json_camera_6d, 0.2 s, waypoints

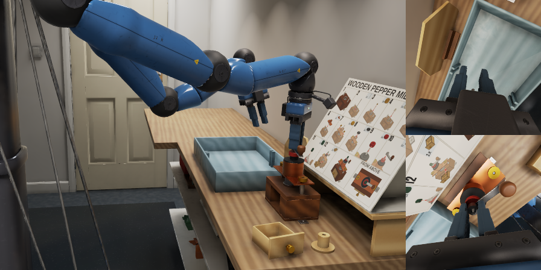R 265 26 1246, -5 97 24, -47 18 -86, 19. L 200 -47 1525, 27 94 20, -89 33 -33, 25. Base. Camera 505, 2 -97 -23
{"right": {"position": [0.265, 0.026, 1.246], "rotation": [0.881, 0.156, -0.447, -0.471, 0.184, -0.863], "gripper": 0.019}, "left": {"position": [0.200, -0.047, 1.525], "rotation": [0.371, 0.090, -0.924, -0.888, 0.325, -0.325], "gripper": 0.025}, "base": [0.000, 0.000, 0.000]}

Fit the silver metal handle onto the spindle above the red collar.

{"right": {"position": [0.265, 0.032, 1.247], "rotation": [0.881, 0.155, -0.448, -0.471, 0.184, -0.863], "gripper": 0.000}, "left": {"position": [0.200, -0.047, 1.525], "rotation": [0.371, 0.090, -0.924, -0.888, 0.326, -0.325], "gripper": 0.025}, "base": [0.000, 0.000, 0.000]}
